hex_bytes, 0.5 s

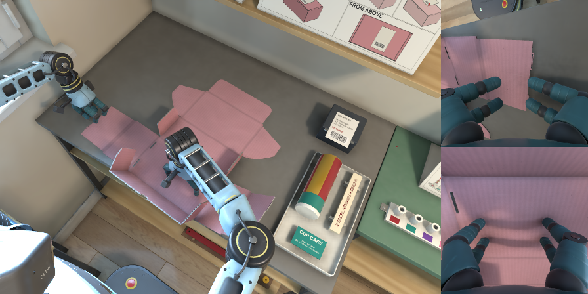R -59 925 393, 0 100 0, -82 0 57, 90, tips 19 -54 131, 19 52 131, -19 53 131, -19 -54 131. L -359 913 596, 31 93 -22, -76 38 54, 34, tips 18 25 110, 19 -25 110, -19 -25 110, -19 25 110. Base. Camera 940, 5 88 48, 100 -5 0

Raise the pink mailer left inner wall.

8008008008008008002FC8008008008008008008008008008008008007FE8458BD800800800B2C800800800800800800800800800800800800800800800
